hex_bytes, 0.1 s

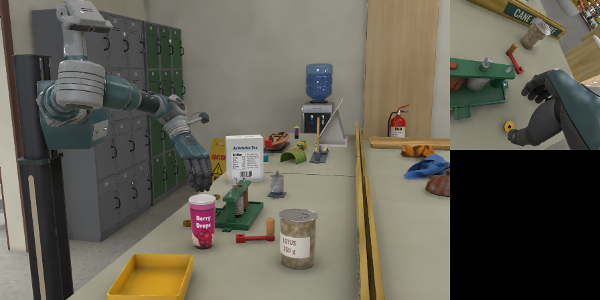R -79 300 1129, 0 100 -1, 61 -1 -79, 61, tips 15 5 125, 21 81 125, 4 81 125, -12 82 122, -27 84 109. Camera 414, 0 18 98, 100 2 0

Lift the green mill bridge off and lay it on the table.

8A783A79780080070A7898008008008007F38008007F38018007E8800800800800
